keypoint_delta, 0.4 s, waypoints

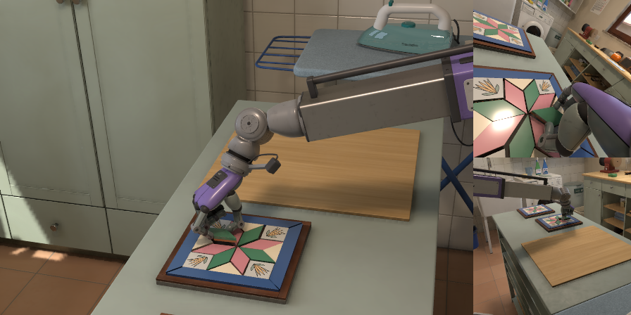R -67 791 1125, 7 99 -12, -88 0 -48, 10, tips 18 26 104, 17 69 105, 6 33 72, -8 29 66, -17 31 58. Base. Camera 814, -2 48 88, 100 4 0

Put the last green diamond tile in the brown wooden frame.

R499503498490500498508500508t499503499i500496499m500500500r500500499l501500501 B500500500
